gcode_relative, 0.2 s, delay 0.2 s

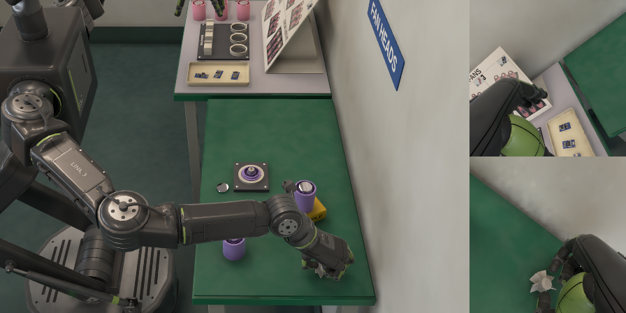R 657 -409 11, -1 0 -100, 100 -6 -1, 16, tips 17 25 106, 17 69 107, 7 43 74, -10 40 66, -22 39 59. L 382 268 273, 0 0 -100, -100 0 0, 96, tips 15 12 123, 21 -106 124, 4 -106 125, -13 -107 122, -28 -104 102. Camera 446 -1043 952, 2 73 -69, 100 -3 0

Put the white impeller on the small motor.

T1 G91 G1 X0.0 Y0.0 Z0.0 A0.0 B0.0 C0.0 S7.0
T1 M100 (index) -0.2 -4.0 0.0
